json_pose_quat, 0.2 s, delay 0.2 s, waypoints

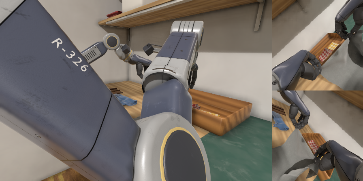R 624 -59 931, 20 14 -97, 80 55 25, 0, tips 16 42 121, 21 57 124, 4 58 124, -13 55 122, -28 56 109. L 625 120 932, 24 -7 -97, -93 28 -25, 0, tips 16 -41 122, 21 -54 124, 4 -54 124, -13 -51 122, -27 -53 109. Base. Camera 193 -390 1070, 56 78 -27, 81 -58 1
{"right": {"position": [0.624, -0.059, 0.931], "rotation": [0.057, 0.464, 0.877, 0.110], "gripper": 0.000, "thumb": [0.016, 0.042, 0.121], "index": [0.021, 0.057, 0.124], "middle": [0.004, 0.058, 0.124], "ring": [-0.013, 0.055, 0.122], "little": [-0.028, 0.056, 0.109]}, "left": {"position": [0.625, 0.120, 0.932], "rotation": [0.076, -0.590, 0.798, -0.101], "gripper": 0.000, "thumb": [0.016, -0.041, 0.122], "index": [0.021, -0.054, 0.124], "middle": [0.004, -0.054, 0.124], "ring": [-0.013, -0.051, 0.122], "little": [-0.027, -0.053, 0.109]}, "base": [0.000, 0.000, 0.000]}

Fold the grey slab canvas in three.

{"right": {"position": [0.590, -0.059, 0.967], "rotation": [0.051, 0.407, 0.905, 0.114], "gripper": 0.001, "thumb": [0.016, 0.045, 0.120], "index": [0.021, 0.054, 0.123], "middle": [0.004, 0.057, 0.124]}, "left": {"position": [0.590, 0.121, 0.967], "rotation": [0.072, -0.590, 0.798, -0.097], "thumb": [0.017, -0.046, 0.120], "index": [0.021, -0.049, 0.122], "middle": [0.004, -0.053, 0.124], "ring": [-0.013, -0.052, 0.122]}}
